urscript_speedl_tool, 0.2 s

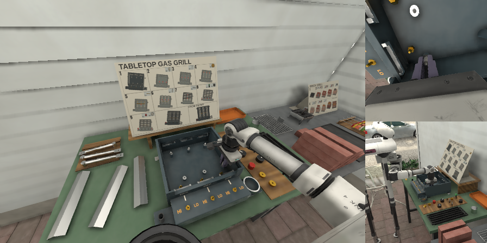R 198 522 340, 0 100 0, -31 0 95, 10. Base. Head -19 38. Camera 1441, 0 62 79, 100 0 0

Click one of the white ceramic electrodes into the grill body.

speedl(in_tool([0.000, 0.000, 0.021, 0.00, 0.00, 0.00]), a=5)
rq_move(254)
set_base([0.000, 0.000, 0.00])
set_head([0.00, 0.00])
